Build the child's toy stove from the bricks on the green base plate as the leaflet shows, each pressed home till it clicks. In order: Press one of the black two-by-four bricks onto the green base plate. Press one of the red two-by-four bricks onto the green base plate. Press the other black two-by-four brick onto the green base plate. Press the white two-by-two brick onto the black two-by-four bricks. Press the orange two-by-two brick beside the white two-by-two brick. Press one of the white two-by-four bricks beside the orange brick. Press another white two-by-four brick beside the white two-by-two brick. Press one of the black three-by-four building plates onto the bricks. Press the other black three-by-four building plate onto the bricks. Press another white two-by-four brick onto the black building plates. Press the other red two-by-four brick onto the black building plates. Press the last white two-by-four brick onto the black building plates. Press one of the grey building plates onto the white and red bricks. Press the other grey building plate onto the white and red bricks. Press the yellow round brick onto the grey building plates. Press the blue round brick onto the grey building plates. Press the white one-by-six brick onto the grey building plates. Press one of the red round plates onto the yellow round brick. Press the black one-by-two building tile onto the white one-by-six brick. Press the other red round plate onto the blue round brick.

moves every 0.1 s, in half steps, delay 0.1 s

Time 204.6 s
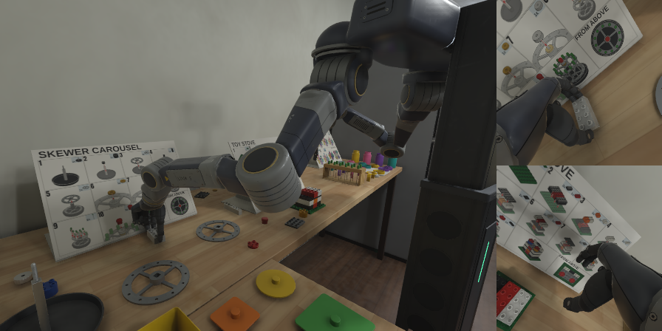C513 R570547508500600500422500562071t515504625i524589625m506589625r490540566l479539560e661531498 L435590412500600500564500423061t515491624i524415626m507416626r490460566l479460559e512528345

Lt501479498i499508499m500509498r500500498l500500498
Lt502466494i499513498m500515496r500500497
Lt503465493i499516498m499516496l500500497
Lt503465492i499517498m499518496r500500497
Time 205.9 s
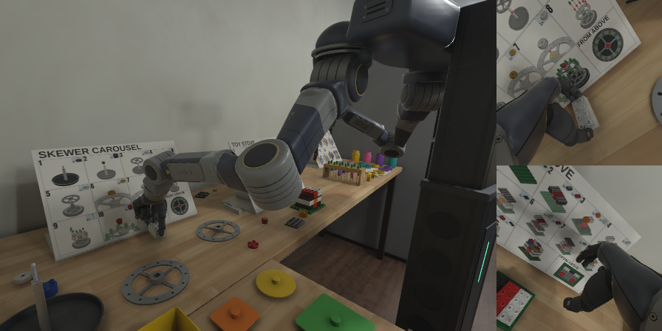C513 R570547508500600500422500562071t515504625i524589625m506589625r490540566l479539560e661531498 L437586413500600500564500423058t515489624i524416625m506416625r490459557l479459552e512526342

L565476532r499499499e514492482
L572480536e486442466
L583484538500498500500e471420464
L592488540e479446480
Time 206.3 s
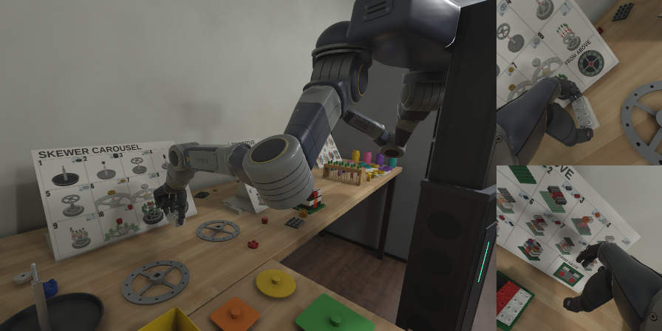C513 R570547508500600500422500562071t515504625i524589625m506589625r490540566l479539560e662530498 L451580420499600500565500424058t515489624i524416625m506416625r490458556l478458551e514521337

L595488545501498498500e486474495
L595488545e491494504
L595488543e501522512
L595486543500498500500e509544520
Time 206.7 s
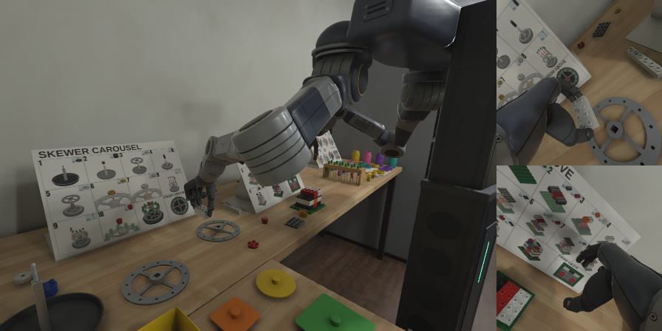C513 R570547508500600500422500562071t515504625i524589625m506589625r490540566l479539560e662530498 L471578429500600500566500425058t515489624i524416625m506416625r490458556l478458551e511514335

R501498498 L593486544
L593488544500498498500
L593488544500498498500
L593488544t501466492r500499499
